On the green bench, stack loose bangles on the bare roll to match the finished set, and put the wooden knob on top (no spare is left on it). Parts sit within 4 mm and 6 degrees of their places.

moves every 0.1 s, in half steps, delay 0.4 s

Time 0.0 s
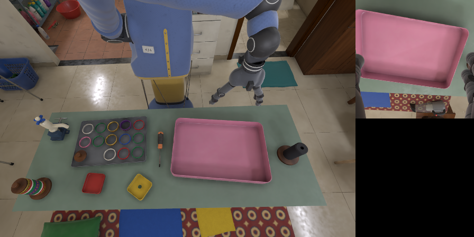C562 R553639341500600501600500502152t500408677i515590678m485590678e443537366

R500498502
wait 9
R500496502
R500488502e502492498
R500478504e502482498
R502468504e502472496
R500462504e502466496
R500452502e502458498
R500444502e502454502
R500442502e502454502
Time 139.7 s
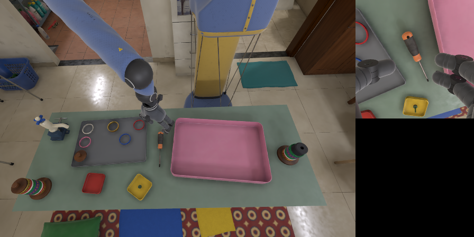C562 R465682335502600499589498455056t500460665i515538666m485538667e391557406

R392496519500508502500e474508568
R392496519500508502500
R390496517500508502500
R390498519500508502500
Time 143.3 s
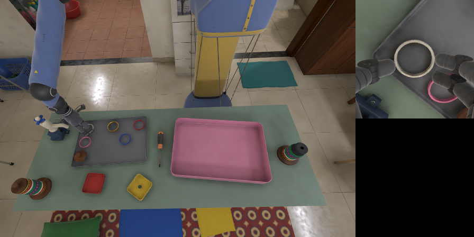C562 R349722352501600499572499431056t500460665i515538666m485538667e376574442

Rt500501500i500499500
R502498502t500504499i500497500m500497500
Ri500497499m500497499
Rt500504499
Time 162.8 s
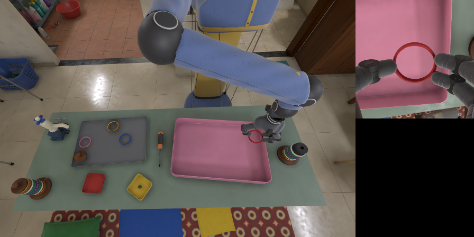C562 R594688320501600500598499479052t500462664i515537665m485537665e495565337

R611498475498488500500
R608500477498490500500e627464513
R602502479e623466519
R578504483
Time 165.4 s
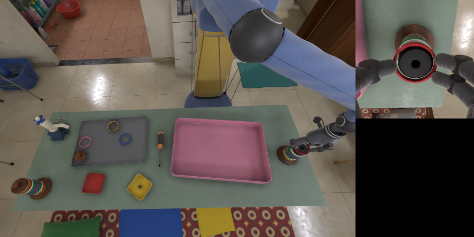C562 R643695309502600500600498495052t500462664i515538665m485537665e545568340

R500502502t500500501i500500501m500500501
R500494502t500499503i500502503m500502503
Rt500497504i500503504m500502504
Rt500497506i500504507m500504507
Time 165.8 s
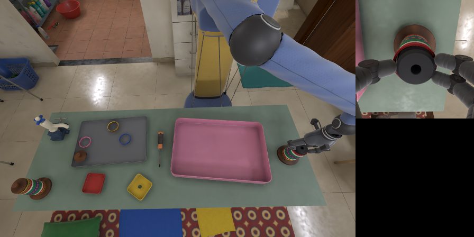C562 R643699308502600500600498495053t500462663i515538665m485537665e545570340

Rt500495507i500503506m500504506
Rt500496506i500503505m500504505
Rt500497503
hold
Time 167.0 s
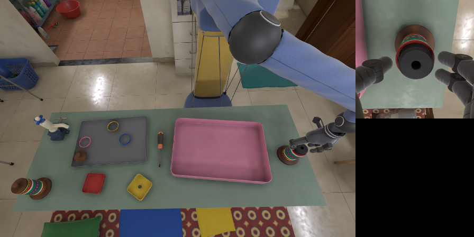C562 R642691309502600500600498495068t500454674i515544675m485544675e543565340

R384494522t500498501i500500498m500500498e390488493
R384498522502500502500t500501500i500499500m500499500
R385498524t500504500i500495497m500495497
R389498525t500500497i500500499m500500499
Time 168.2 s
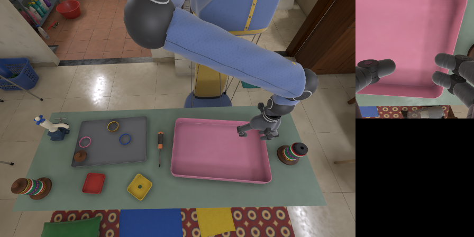C562 R576682321502600499600498495055t500460665i515538666m485538666e476553342

R390494523e398494547
R388498522e399498552
R390498523e401500556
R389498525e400500562
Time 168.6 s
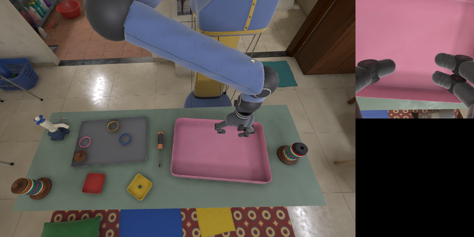C562 R551682325502600499600498495055t500460665i515538666m485538666e454551350

R390498523e404500566
R390498523e410500568
R390496523e413502573
R390496523e415504577
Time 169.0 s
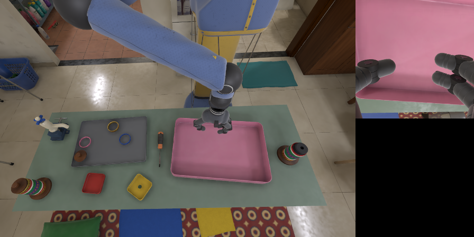C562 R527682329502600499600498495055t500460665i515538666m485538666e433551362

R390498523500502500500e417506583
R390498523e418506587
R387498524e426510588
R390496523e432510588
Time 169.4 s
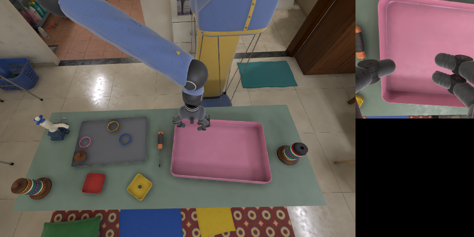C562 R503682334502600500600498495055t500460665i515538666m485538666e414550378

R390498523e436510591
R390496523
R390496523
R389498525
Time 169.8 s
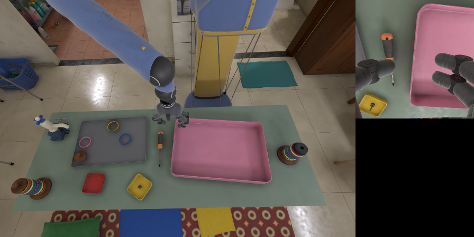C562 R479682338502600499600498495055t500460665i515538666m485538666e397552397

R390498523e459516585
R390496523e465512581
R390498521e469516578
R390502523
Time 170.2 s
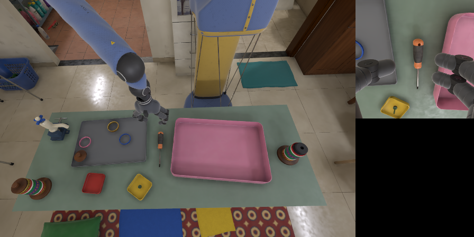C562 R458682342502600499600498495055t500460665i515538666m485538666e388554412

R390506523
R392514523
R394526523
R398538519
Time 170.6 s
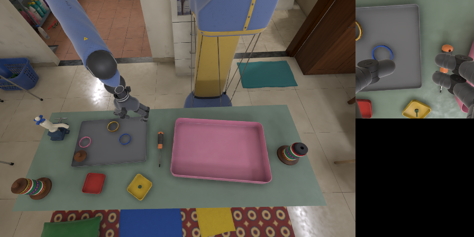C562 R431682347502600500600498495055t500460665i515538666m485538666e378558435

R406552518e496514528
R420570517
R433582514
R443590513500502502500
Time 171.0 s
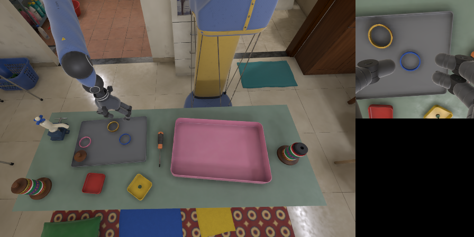C562 R411687351502600500600498494055t500460665i515538666m485538666e375563446

R457582508
R475568506
R494542503
R502516502
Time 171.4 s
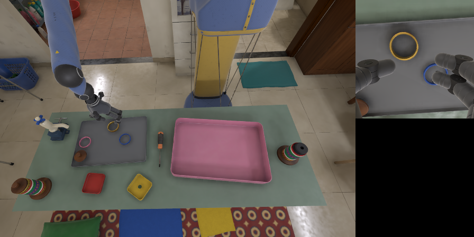C562 R392705354502600501600498494055t500460665i515538666m485538666e374567448

R504500502498500502500
hold
hold
hold
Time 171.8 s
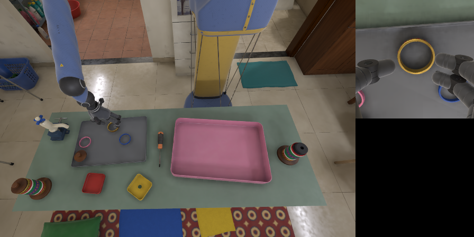C562 R389716354502600501600498494055t500460665i515538666m485538666e375568445

hold
R504496500
R504496500
hold
hold
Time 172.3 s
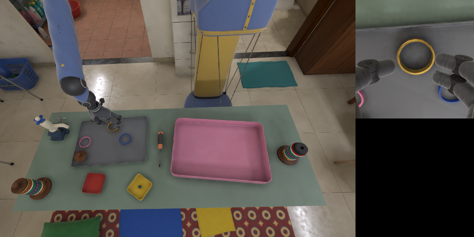C562 R389716354501600500600499494055t500460665i515538666m485538666e375569445

R504512502
R506530505e505524488
R504534504
R501528506
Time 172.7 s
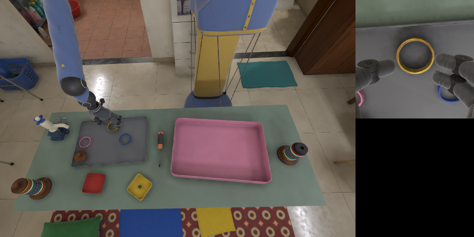C562 R389716354501600500600499494055t500460665i515538666m485538666e375568445

R502512500
Re502516498
hold
Rt500503499i500498500m500498500
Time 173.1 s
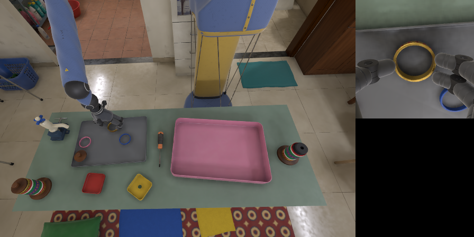C562 R389722354501600500600499494055t500460665i515538666m485538666e375572443

Rt500505498i500497499m500497499
hold
hold
R502488502
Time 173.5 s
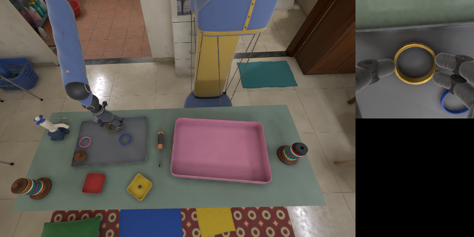C562 R390724354501600500600499494055t500461664i515538666m485538666e375574443

R504474502m500496500
R506454503m500497500
R514436501t500503499i500497499
R530418497t500504499m500497499
R549406492m500496499
R561402489t500505498i500496499
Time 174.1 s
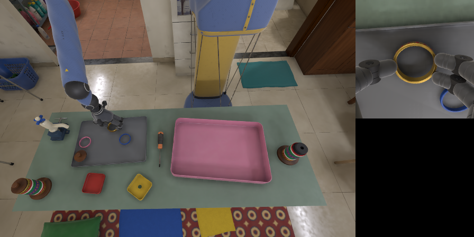C562 R390721354501600500600499494052t500462663i515537665m485537666e375573446

R571408488t500506498m500495498e501484492
R585424487e504482474
R598440484e509484461
R608456481e513488445
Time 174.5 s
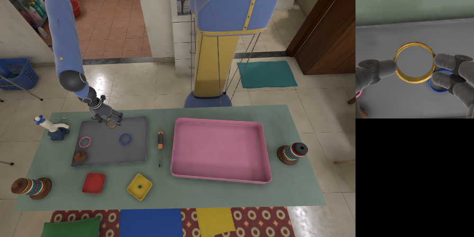C562 R395706354501600499600499494052t500462663i515537665m485537666e374571450

R612468480e514492437
R614480480e520490429
R614488482e522490426
R614492482e527494422
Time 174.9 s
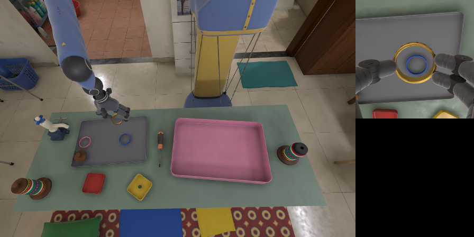C562 R415689350501600499600499494052t500462663i515537665m485537666e375567444

R614494482e529496422
R614498482e535496417
R614496482500498500500
R614496482
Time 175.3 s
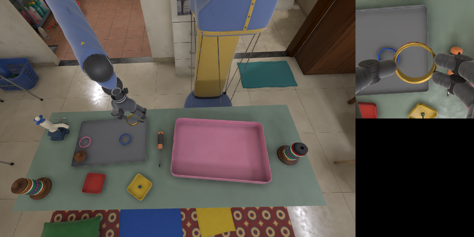C562 R438686346501600500600499494052t500462663i515537665m485537666e380565428

R614496484
R614496482e551500416
R614496482e558498415
R614496482e559496417
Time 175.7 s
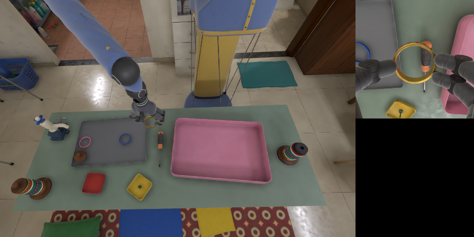C562 R459686342501600500600499494052t500462663i515537665m485537666e386564414

R614496482e563500419
R612498482e567502421
R612498482
R614496482
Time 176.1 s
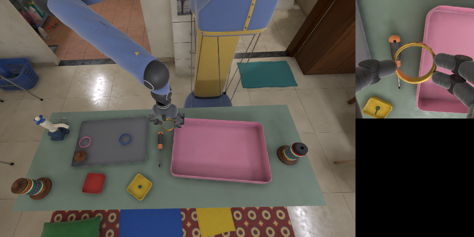C562 R486686337501600500600499494052t500462663i515537665m485537666e402563390

R614498482
R614498482
R614496482e594472432
R614496484e600458434
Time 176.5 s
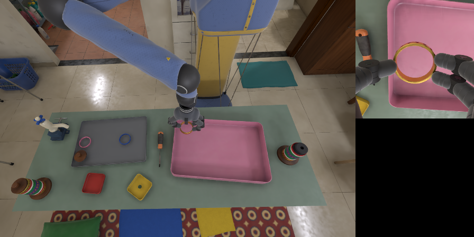C562 R509686333501600500600499494052t500462663i515537665m485537666e418564372

R612494480e599482442
R612496482e593506450
R612498482e594508454
R612496480
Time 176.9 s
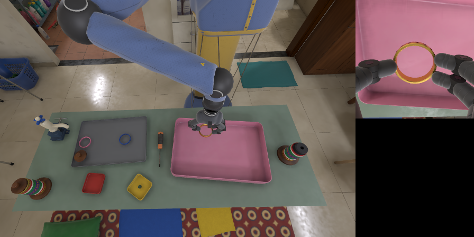C562 R533686328501600500600499494052t500462663i515537665m485537666e439560357

R614498482
R614496482
R614498484e599510470
R616496484498498498500e609484475
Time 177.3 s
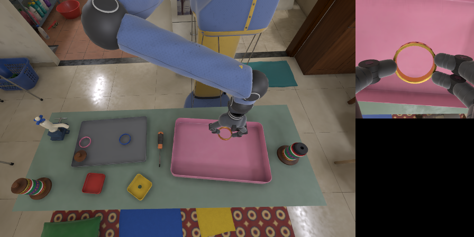C562 R557686324501600500600499494052t500462663i515537665m485537666e461561346

R614496482e618468478
R614496482e616482484
R614496482e607500489
R612500482
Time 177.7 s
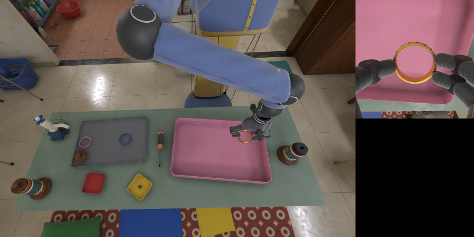C562 R578686320501600501600499494052t500462663i515537665m485537666e477562341

R612494480498500500500
R612498482
R614498484e612514506
R612498482e615510512
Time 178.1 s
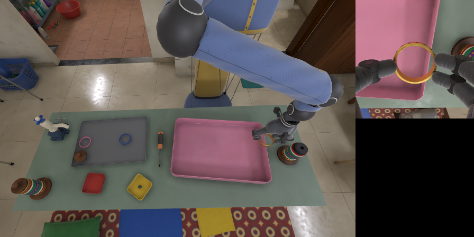C562 R602686316501600500600499495052t500462663i515537665m485537666e502558337

R606502483
R579512489
R551512492
R522508498
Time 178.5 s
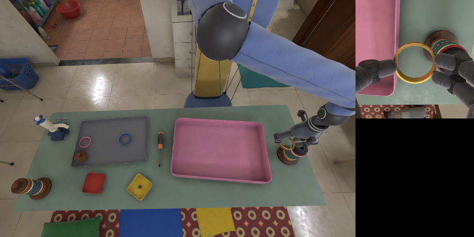C562 R628686311501600501600499495052t500462663i515537665m485537666e532561338

R506502501
hold
hold
hold
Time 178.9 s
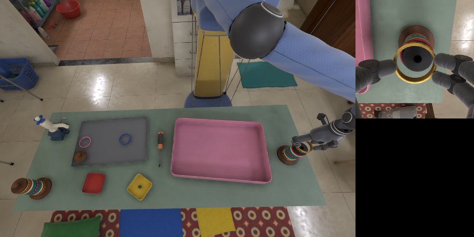C562 R643688308501600500600499495052t500462663i515537665m485537666e545564340

hold
R500498504
hold
R498498504
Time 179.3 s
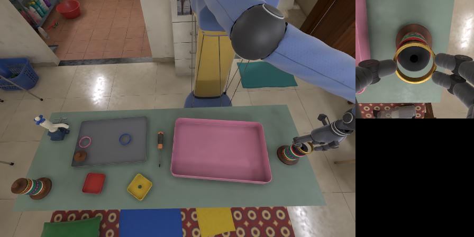C562 R643688308501600500600499495052t500462663i515537665m485537666e545564340

hold
hold
R502498502
R502504502
R500512500t500505498i500497500m500496499
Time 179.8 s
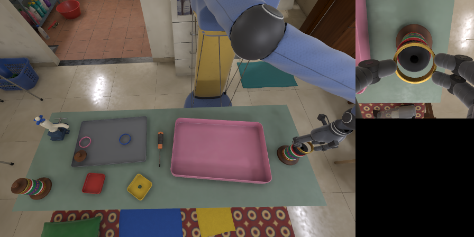C562 R643688309501600500600499495052t500462663i515537665m485537666e544564340

R500520500m500497499
R500522500
R500522502t500504498
R500520502
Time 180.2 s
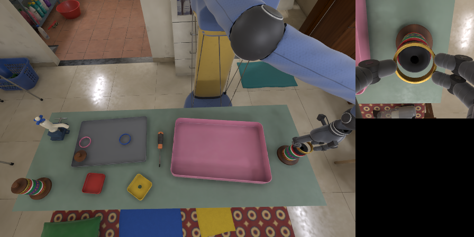C562 R643690309501600500600499495052t500462663i515537665m485537666e544565340

R500512504t500502500i500499500m500498500
R500500502t500500501i500500499m500499500
R500494502i500502502m500502502
R500494502t500497504i500502504m500503504
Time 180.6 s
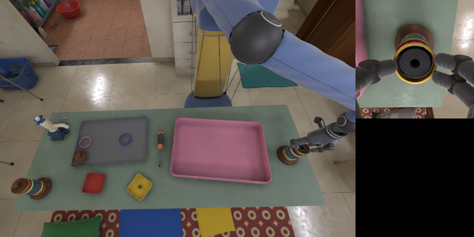C562 R643694308501600500600499495052t500462663i515537666m485538666e545568340

Rt500495508i500502507m500502507
Rt500495508i500503507m500503507
Ri500504505m500504505
Rt500499502
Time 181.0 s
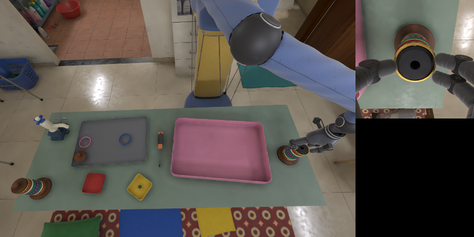C562 R643695308501600500600499495055t500462665i515539668m485540668e545569340

Ri500502501
R500492504
R500480504t500498500
R494464501e494476497
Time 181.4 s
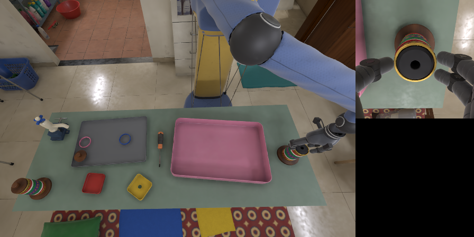C562 R643695308501600500600499495065t500456673i515544675m485544675e545569340

R478446502e474462494
R454440502t500504494i500494490m500493490
R420454501t500510488i500488485m500488485
R394476501t500511486i500489487m500489487
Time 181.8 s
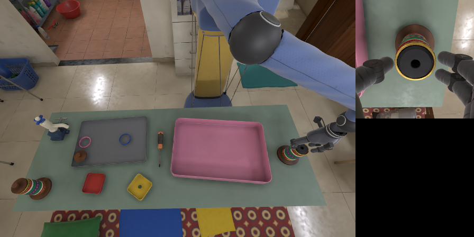C562 R643693309501600500600499495066t500455673i515544675m485544675e544568340

R383490502t500508491i500490494m500490494e389488488
R383496502i500491498m500491498e392486495
R385498502t500502500i500494500m500495500e394488499
R385500502t500503500i500495500m500495500e393494503
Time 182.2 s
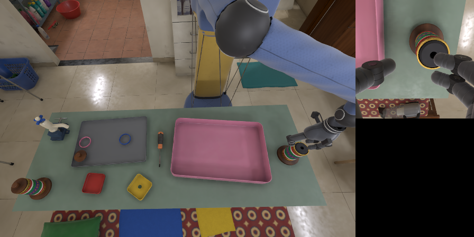C562 R627683308501600499600499495046t500464662i515533662m485533662e527559337

R387494502t500506500i500496500m500496500
R387498504t500503500i500499500m500500499
R387498502t500506498i500497498m500497498e398494515
R388498500t500504500i500499500m500499500e400490519
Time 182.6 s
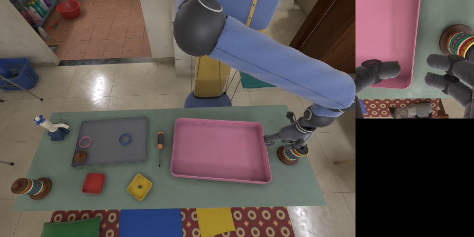C562 R602682308502600499600498495034t500469659i515525660m485525660e503556337

R388498500t500503499i500496499m500497500e406492522
R387498502t500500501i500500501m500500501e403498526
R387498504t500502500i500499500m500499500e405496530
R387498504t500500501i500502501m500501501e405500534
